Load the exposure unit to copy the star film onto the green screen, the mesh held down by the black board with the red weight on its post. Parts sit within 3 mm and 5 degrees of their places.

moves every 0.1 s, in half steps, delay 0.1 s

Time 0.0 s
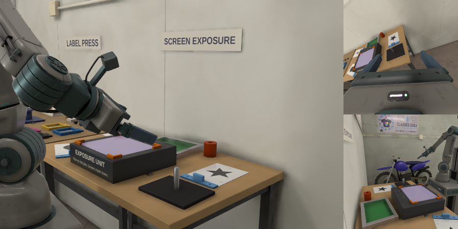C511 R484537424558544569560534428110e394466434

hold
R500496500
R500484500e500484500
R500466500e500466500
R500452500e500454500
R500444500e492456500
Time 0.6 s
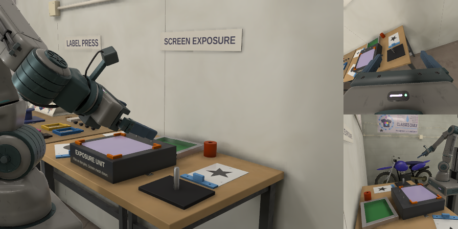C511 R484533424558544569560534428110e394463434

R500446500e492456500
R500450500e497456500
R500458500e503454500
R500456500e503454500
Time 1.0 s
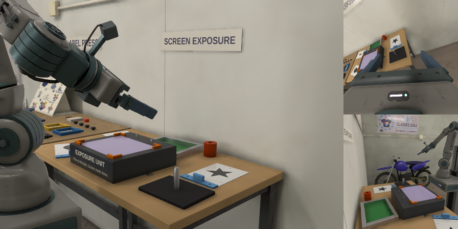C511 R484523424558544569560534428110e392454434

R500456500e500454500
R500458500e501454499
R500468500e511452500
Re511468500
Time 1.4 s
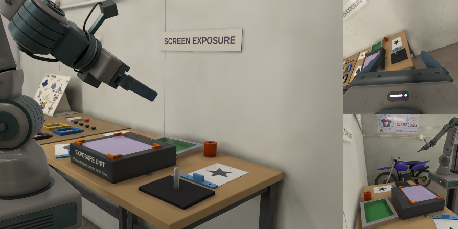C511 R484514424558544569560534428110e392445434

R500496500
hold
hold
hold
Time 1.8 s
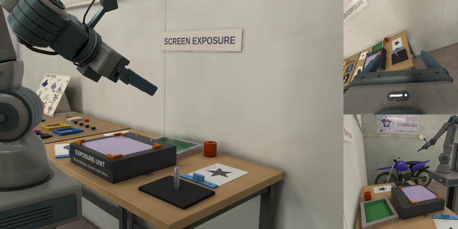C511 R484512424558544569560534428110e394441434

hold
R533508510499504501474
R565518522494508503460
R595528535492512506460
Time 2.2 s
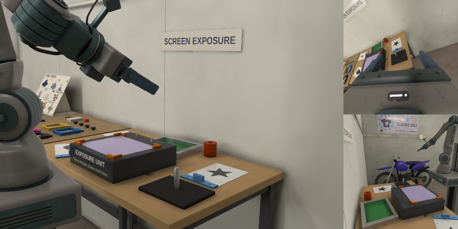C511 R488513425559544568559534427086e395441434

R602532539490514507461
R604536543489518509500
R604542549487518510500
R595548557486520511500
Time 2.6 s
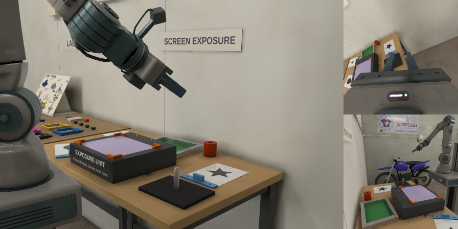C511 R508520433562552558550531419032e407440435

R585554564485522516500
R574560570483528517500
R563566573483530520500
R553570575483534520500
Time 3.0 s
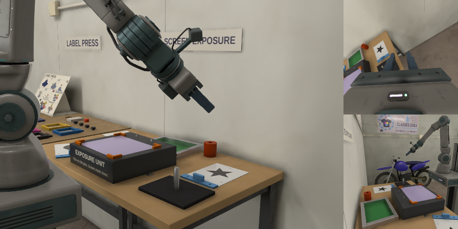C511 R525531446564564542533527409032e419440440

R544572575485536519500
R539572577486538514500
R533574580487538513500
R529572585489538509500
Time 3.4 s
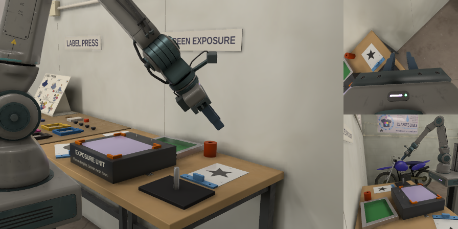C511 R534545461563575520507521402032e430442448

R525568589489538506500e564528563
R516564592490536501500e561534563
R509562593490536501500e556538572
R501558596492534500500
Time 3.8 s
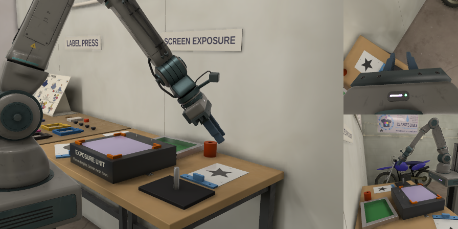C511 R538559479562578499481514403032e443448461

R492558599493534501500
R482556598493532501500
R474554598493530504500
R465554598494528506500
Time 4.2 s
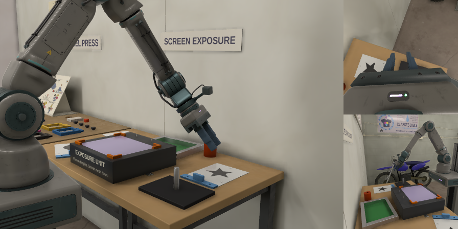C511 R536570499559579481459509409032e451457478

R460552595494528506500
R453552594497528506500
R447552591497526506500
R446552587499526507500
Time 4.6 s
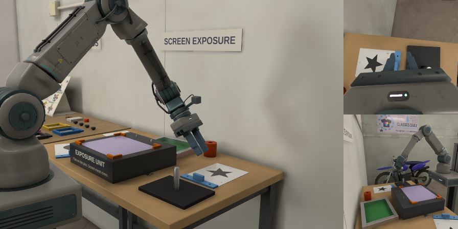C511 R528581518550580468441504419032e456468493

R450550577497524509500
R471544550497516506500
R487538521500508503500
R500524503
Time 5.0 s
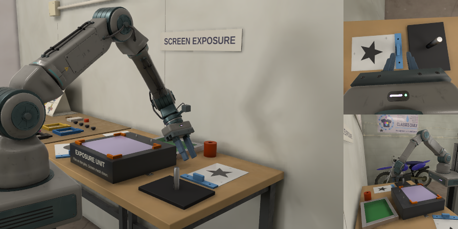C511 R520591531542581460431500428032e458480504

R503512497
R504502499500500500500
hold
hold
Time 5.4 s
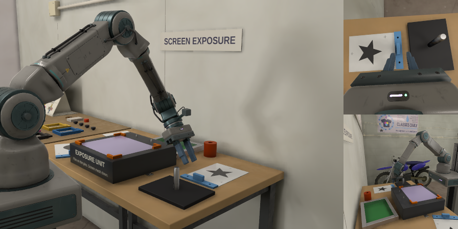C511 R520593531541582460430500429032e459483505

hold
R516516493
R530534484501500499500
R538550478
R535550481
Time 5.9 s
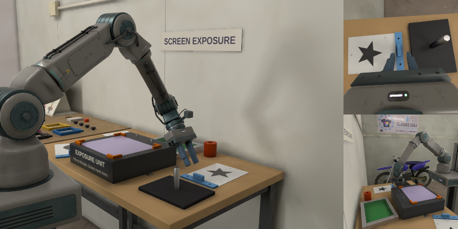C511 R523596530541582460430500429032e461485505

R524542484501500499500
R517532489501500499468
R506518494
R503510497
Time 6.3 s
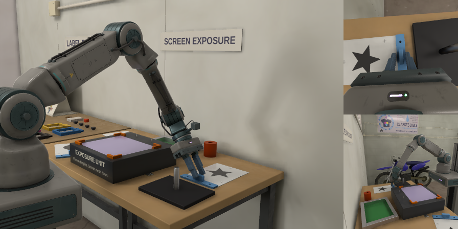C511 R528605526542582460430501429011e465491507

hold
hold
R494478506500490500500
R490446516500480500500
R486406526500470500500
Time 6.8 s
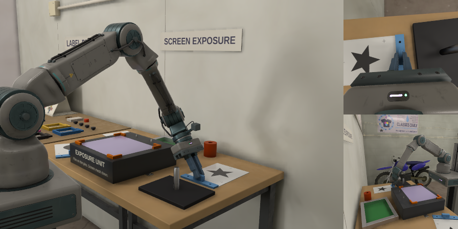C511 R528604527542582461431501427011e464490506

R482390527500464500500
R480384531500460500500
R480390531501460501500
R479398533501460501500
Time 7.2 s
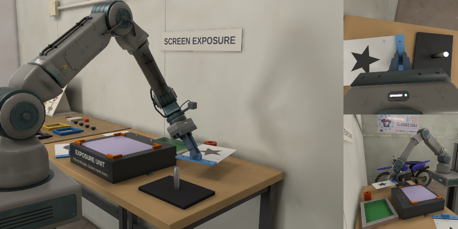C511 R525584532550582472450501413011e457475499

R480408531500460500500
R479422533500460500500
R479434533500460500500
R479448533500460500500
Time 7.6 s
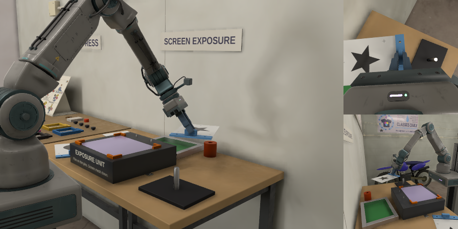C511 R521565538556582487476501403011e450462489

R478456534501460499500
R476470533501460499500
R476480533500460500500
R476494533501460501500
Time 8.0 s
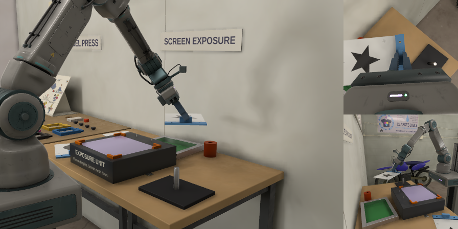C511 R516556545558582503504501400011e446457483

R476500533501458501500
R476508530500458500500
R475510531500460500500
R473512533501460501500
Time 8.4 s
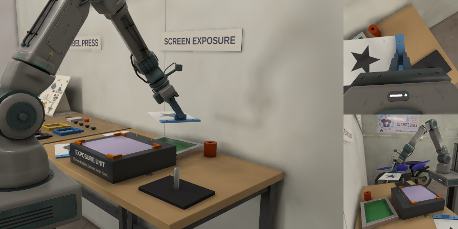C511 R511556551554582519532500405011e445455480

R473512533501460501500
R475510531501458501500
R475510531500458500500
R473512530500460500500
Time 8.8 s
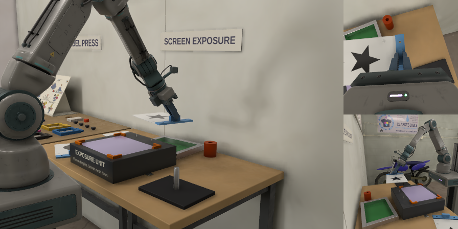C511 R506558558547582533557500418011e447455478

R472512529503462500500
R482506519503476500500
hold
R499498501
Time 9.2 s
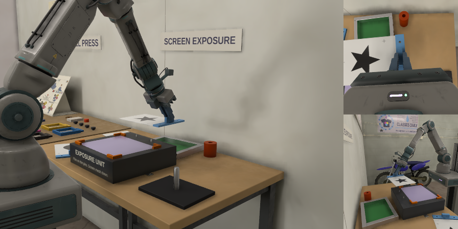C511 R501561563538582544576500435011e452456476

hold
hold
R489504511501484501500
R476510524501468501500
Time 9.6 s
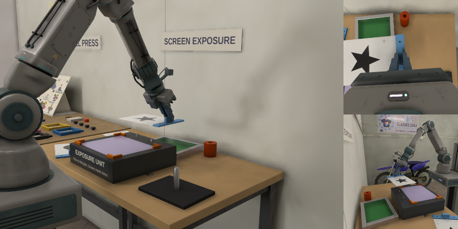C511 R501561564537582544576500435011e452456476

R473512530500458500500
R471512530500458500500
R471510530501458501500
R471510530501458501500
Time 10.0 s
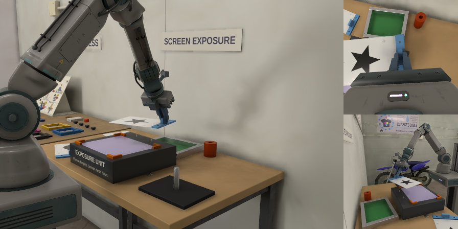C511 R496563570524582552591500459011e461461473

R472510529501460501500
R471510527501460501500
R471510527501458501500
R472510526501458501500
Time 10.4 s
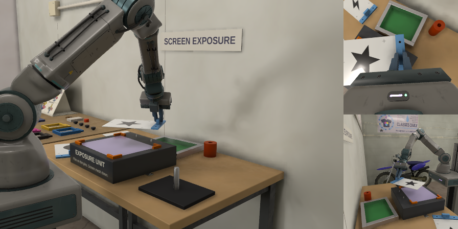C511 R490566575508582557599500486011e476471467

R472512526503458500500
R471512527501460499500
R469514526500460500500
R469516526501460501500
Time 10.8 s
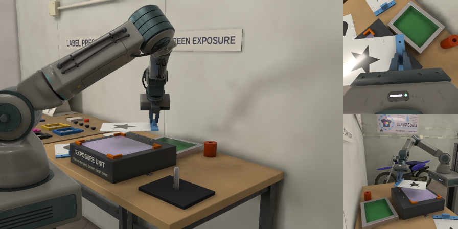C511 R485568580492582557599499514011e488486465

R469520526501458501500
R471520527500458500500
R471522527500460500500
R470524524501460501500
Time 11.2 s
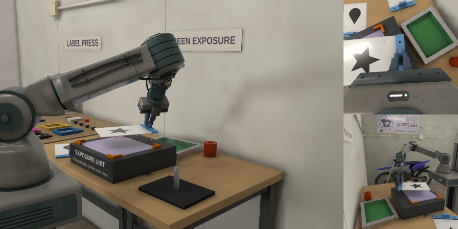C511 R479572586476582552591500542011e495502469

R472526520501462501500
R476526519500464500500
R480520517500472500500
R486516511500480500500
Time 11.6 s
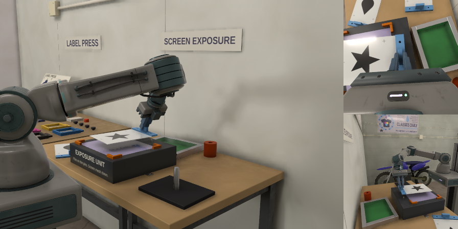C511 R473577590463582544577500564011e496515476

R493508504
hold
hold
hold
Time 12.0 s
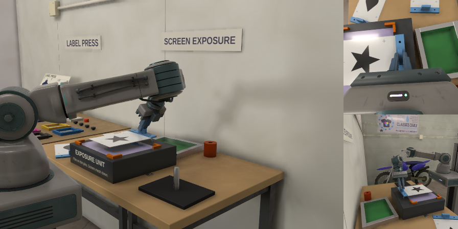C511 R472579591461582542573500568011e496519479

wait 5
R504500504
R509502508
R507506507
R503510503
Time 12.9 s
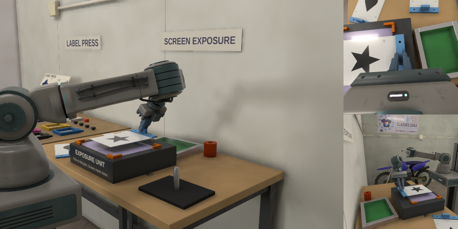C511 R473579592461582542573500568011e496519480

R500512500
R500512500
R500514500
R500514500
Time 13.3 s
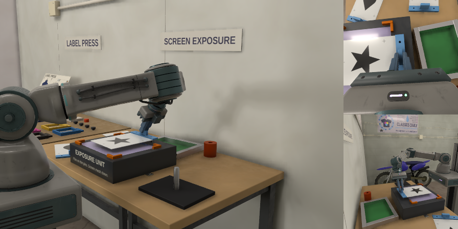C511 R473582592461582542573500568011e496520481

R500516500
R500514500
R501510499
R501506499
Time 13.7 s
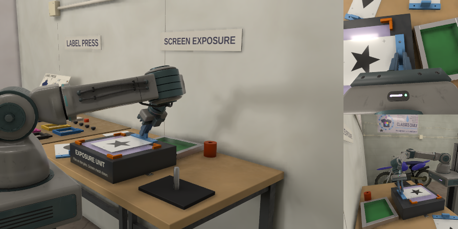C511 R473585592461582542573500568011e496522481

hold
hold
R500502500500500500517
hold
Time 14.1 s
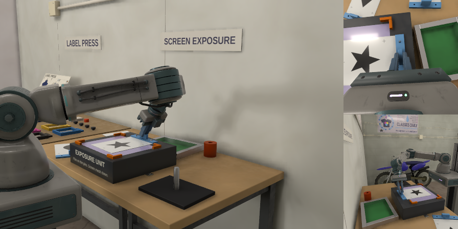C511 R473585592461582542573500568011e496522481

hold
hold
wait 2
R510470490
R521444481500502500505
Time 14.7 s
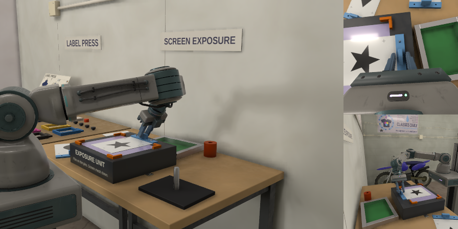C511 R473586592461582542573500568028e496523481

R541438490500514500500
R550462507500528500505
R555486526500538500500
R554500531500540500505e490474510
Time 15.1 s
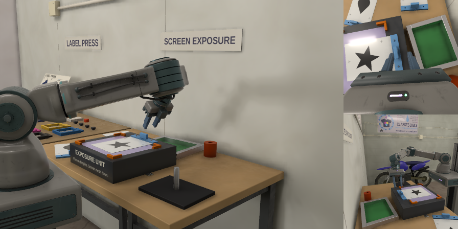C511 R481576591467582546581500558038e496517477

R551504534500542500500
R550506532500542500503
R548506528500542500500
R545506522500542500503
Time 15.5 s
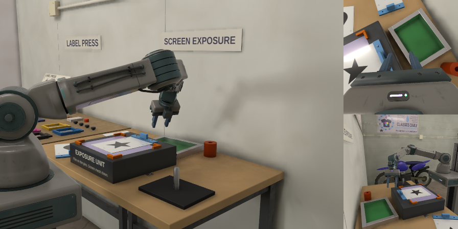C511 R492576598481582554594500533046e494512480

R540506517500542500500
R535506510500542500500
R533506501499542499500
R530506498499542499500
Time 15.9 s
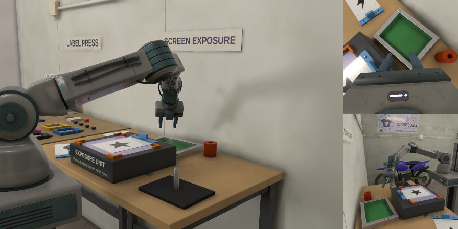C511 R500578601497582557600501505049e491506483

R524508493499542499500
R523510489500542500500
R523510486500542500500
R524514487500542500500
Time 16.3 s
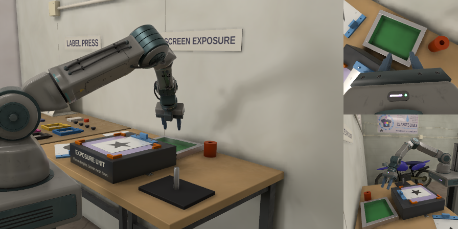C511 R505579599514582556597500476049e484496487

R527524493499542499500
R534534500499542499500
R544550510500540500500
R550560518500538500500
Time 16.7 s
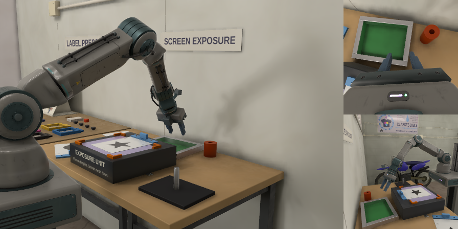C511 R511584598529582550586500450049e476491495

R545560519500530500500
R533544518499520499500
R517524508499510499500
R509510503
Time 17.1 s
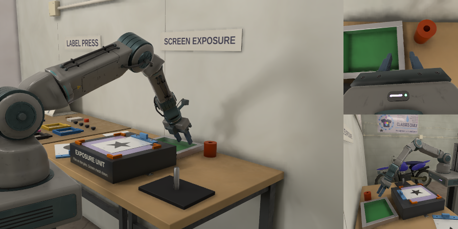C511 R519594602537582543576500435049e473500505

hold
hold
hold
R510516513
R519532524501500499500
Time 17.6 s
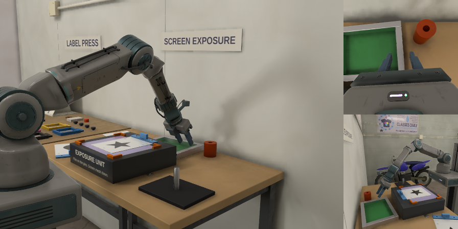C511 R519595602538582543575500434049e473502506

R523548531
R521546530501498499500
R519538521
R513530513501500499460
